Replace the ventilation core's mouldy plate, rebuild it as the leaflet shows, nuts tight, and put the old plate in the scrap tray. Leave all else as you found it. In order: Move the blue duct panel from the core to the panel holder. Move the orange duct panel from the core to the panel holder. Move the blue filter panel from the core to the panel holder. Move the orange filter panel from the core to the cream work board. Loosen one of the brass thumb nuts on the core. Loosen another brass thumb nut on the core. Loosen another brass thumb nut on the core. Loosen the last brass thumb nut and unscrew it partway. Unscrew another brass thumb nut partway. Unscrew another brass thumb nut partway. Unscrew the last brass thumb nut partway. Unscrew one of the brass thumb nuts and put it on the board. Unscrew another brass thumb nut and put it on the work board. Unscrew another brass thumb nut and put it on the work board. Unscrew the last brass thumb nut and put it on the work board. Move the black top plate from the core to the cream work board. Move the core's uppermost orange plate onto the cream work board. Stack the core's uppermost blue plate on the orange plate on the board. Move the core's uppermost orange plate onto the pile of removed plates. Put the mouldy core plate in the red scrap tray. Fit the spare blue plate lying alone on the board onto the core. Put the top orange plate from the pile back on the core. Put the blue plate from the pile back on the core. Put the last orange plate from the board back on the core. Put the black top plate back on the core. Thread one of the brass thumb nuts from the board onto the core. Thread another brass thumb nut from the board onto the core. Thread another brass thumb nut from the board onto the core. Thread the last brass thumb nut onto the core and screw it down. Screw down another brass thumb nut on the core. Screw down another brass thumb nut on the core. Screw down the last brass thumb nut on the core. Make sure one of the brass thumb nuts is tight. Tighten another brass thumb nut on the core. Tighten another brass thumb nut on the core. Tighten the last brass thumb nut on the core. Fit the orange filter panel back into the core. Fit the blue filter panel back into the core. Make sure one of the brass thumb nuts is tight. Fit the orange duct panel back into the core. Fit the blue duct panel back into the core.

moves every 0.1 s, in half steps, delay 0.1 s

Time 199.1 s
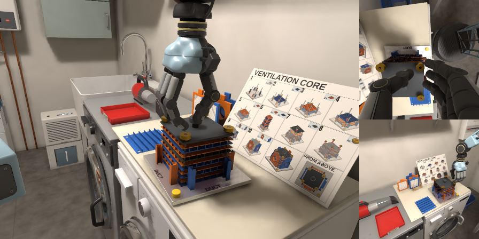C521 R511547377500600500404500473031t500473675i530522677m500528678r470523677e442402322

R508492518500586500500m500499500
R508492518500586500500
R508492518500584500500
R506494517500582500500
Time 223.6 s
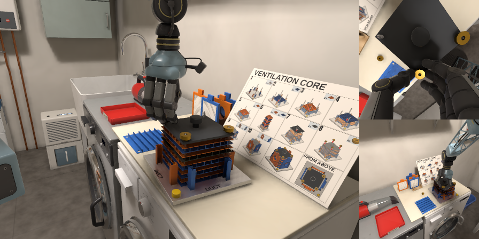C521 R498556405500600499469499405022t500479675i530515676m500524679r470515676e413411387

R497498498502402501500i500499500m500489497r500499500
R497500498500402500500
R496500495500404500500
R496498495500406500500
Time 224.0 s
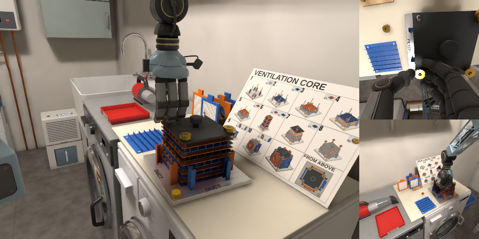C521 R498556405500600499541500409022t500479675i530514676m500524679r470514676e418407378

R499500495502406501500
R499500495502406501500i500499500
R499500495500408500500t500511496
R499500495500408500500
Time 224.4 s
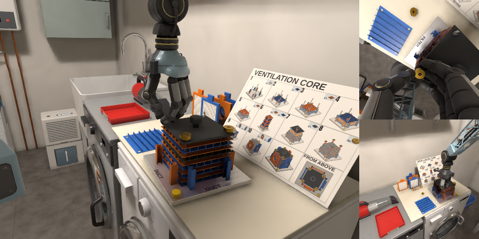C521 R497556405500600500590500457022t500479675i530514676m500524679r470514676e423405372

R500500493500408500500
R501500494500408500500
R501500494500410500500
R503500495500410500500m500488497e511498485
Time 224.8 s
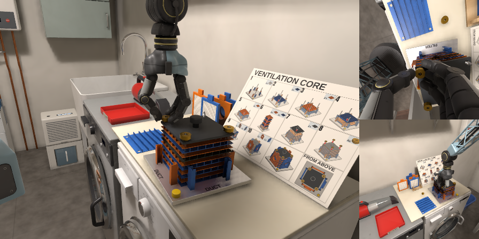C521 R497556404500600500597500524021t500479675i530513676m500524679r470514676e426404366

R502500497500410500500t500510497
R502500497500412500500r500499500
R504500498500412500500m500487496
R503500499500412500500
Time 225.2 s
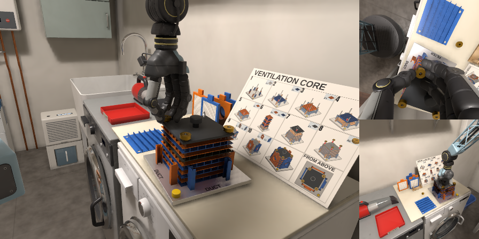C521 R497556403500600500561500579021t500481675i530513676m500525679r470513676e428403363

R503500499500412500500i500499500m500485496
R503500499500412500500
R503500499500410500500
R503502499500410500500
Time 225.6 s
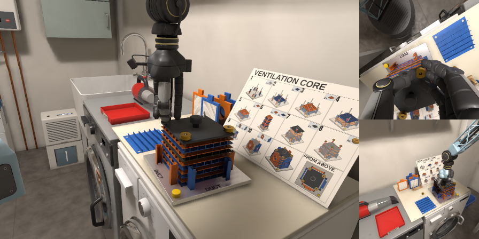C521 R498556403500600500500500600021t500481675i530512676m500525680r470513676e431403360

R502502501500412500500t500508497m500486495
R502500501500412500500t500507498i500501500m500487496
R500500500500410500500r500501500
R500500500500410500500
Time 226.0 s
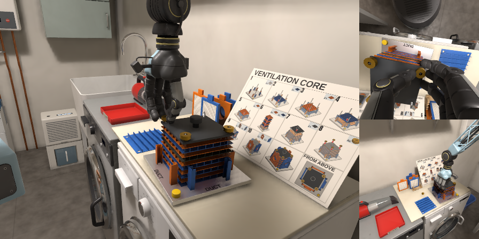C521 R498556404500600500438500578021t500481675i530512676m500525679r470513676e433403357

R502500501500412500500t500507498
R502502501500412500500
R500502500500412500500e507502495
R500500500500410500500
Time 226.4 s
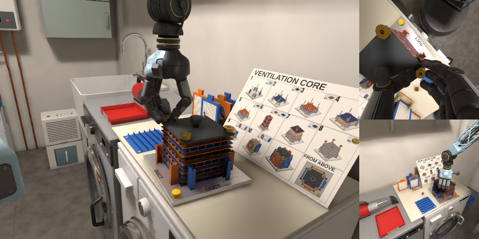C521 R498556404500600500403500523021t500480676i530513676m500525679r470514676e436403354

R499500502500410500500
R500500500500428500500
R500500500500456500500t500507498
R500500500500476500500
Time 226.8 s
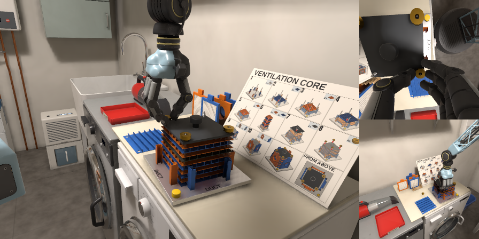C521 R498556404499600500406499466021t500480676i530513676m500524679r470514676e438403352

R501500498500482500500
R501500498500484500500i500501500
R500500500500484500500
R500500500500484500500t500506498i500501501r500501501
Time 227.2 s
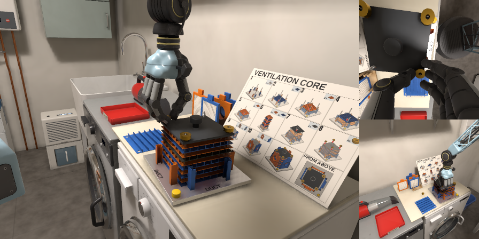C521 R498556404499600500412499453021t500480676i530513676m500524679r470514676e438403351

R501500498500482500500m500489496
R499502497500482500500
R501502498500484500500m500490497e512500484
R501500498500484500500t500506498e522502474
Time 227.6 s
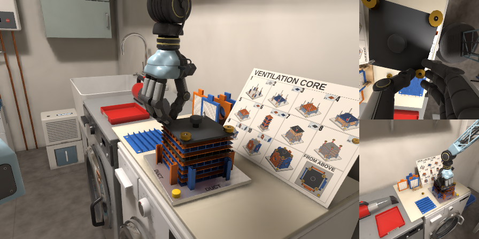C521 R498556405499600500419499442021t500479676i530514677m500524679r470515677e439403351

R501500498500484500500t500505498e526504467
R500500500500488500500
Ri500501500m500490497
hold
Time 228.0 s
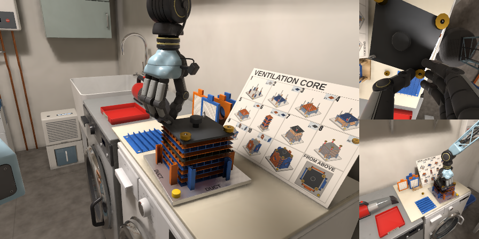C521 R498556405500600500425499434021t500479676i530514677m500524679r470515677e443404346

Rt500507498i500500499m500489497
Rt500506498i500499500m500491497
Rt500502499m500496499e504500493
R499500497t500499500i500501501m500501500
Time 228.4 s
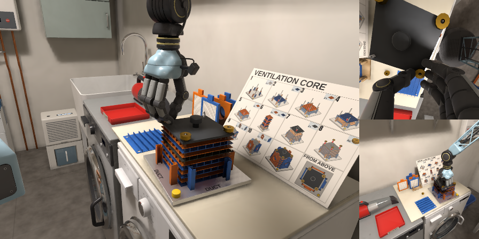C521 R498556405500600500425499434021t500479676i530514677m500524679r470515677e443404346

Rr500501500e506500490
Rt500499500i500502500m500501500r500502500
R500502500t500499500i500502500m500501500
Rt500498500i500503500m500503500r500503500
